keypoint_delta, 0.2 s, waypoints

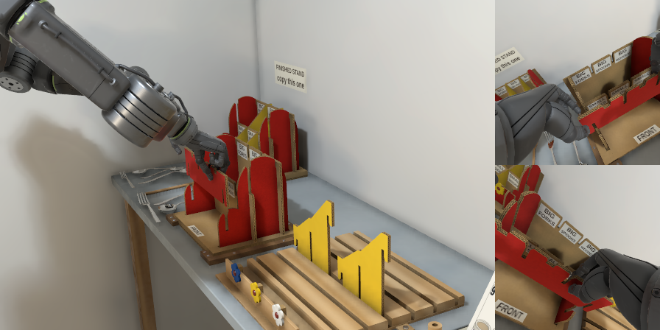R -101 468 1394, 8 100 6, 94 -9 32, 0, tips 12 31 104, 20 42 106, 6 44 105, -9 36 47, -18 35 43. L -177 452 1556, 13 95 -27, -91 0 -41, 14, tips 12 -20 104, 13 -58 106, 5 -36 62, -8 -33 55, -18 -33 50. Base. Camera 612, -2 31 95, 100 6 0

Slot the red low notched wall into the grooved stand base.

R500500500495500499504499502t505528486i495482491m498486492r500500500l500500500 L501504496495500499503499503t500500500i500501500m500500500r500500499l501500500 B500500500
